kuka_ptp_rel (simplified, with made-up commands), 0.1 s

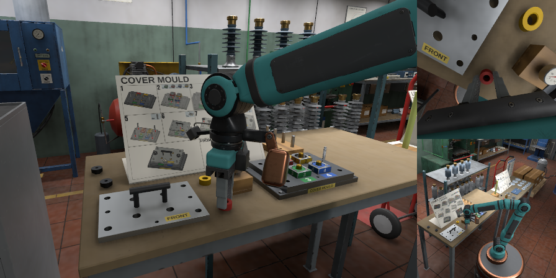R joints -14 -17 128 0 69 164, 448 94 25, 0 0 -100, 50 -87 0, 29. Base. Camera 81 434 315, 75 -60 -30, -62 -78 1

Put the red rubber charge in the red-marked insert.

PTP_REL {A1 0.94, A2 -0.32, A3 -0.88, A4 0.02, A5 1.21, A6 -1.46}
GRIP(25.9)
